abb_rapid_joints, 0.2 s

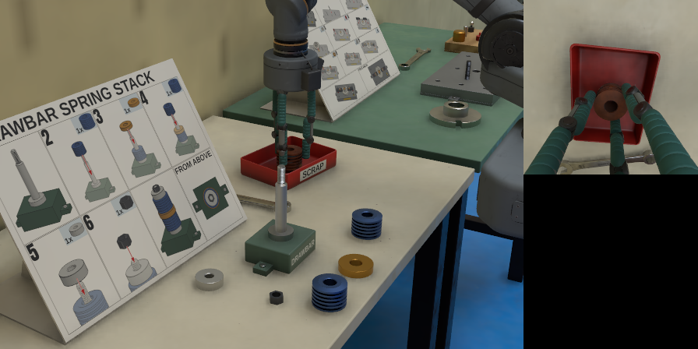R joints 40 -41 45 95 -12 47 -139, 585 -100 39, 0 0 -100, -80 -59 0, 49. Torso joints 751. Camera -71 1151 631, 45 -79 -41, -87 -50 0
MoveAbsJ [40.3,-40.5,44.5,94.9,-12.3,47.3,-138.7], vmax, fine, tool0;
g_MoveTo 48.5;
Set_torso [750.9];

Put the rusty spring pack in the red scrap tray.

MoveAbsJ [40.5,-40.7,45.3,95.1,-11.9,46.0,-138.3], vmax, fine, tool0;
g_MoveTo 39.3;
